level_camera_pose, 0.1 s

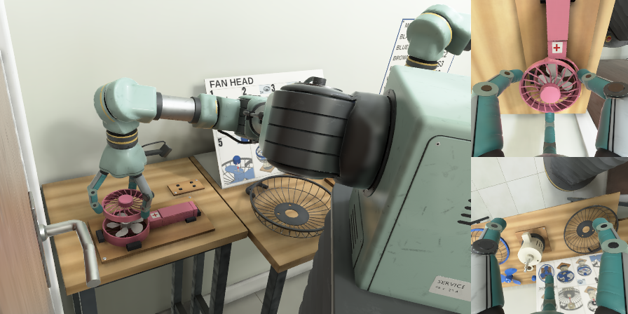R 400 356 760, 0 100 0, -98 0 22, 142, tips 0 -82 147, 71 41 147, -71 41 147. L -188 529 666, -1 100 1, 85 1 -53, 95, tips 0 57 147, 48 -27 147, -48 -27 147. Base. Camera 608, 5 50 86, 99 -10 0
R600589440500600500402500522142t500500500i500500500m500500500 L453632417499600501585501447095t500500500i500500500m500500500 B500500500

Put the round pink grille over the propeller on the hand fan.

L454634413499600500585500447080t500493500i491505500m509505500
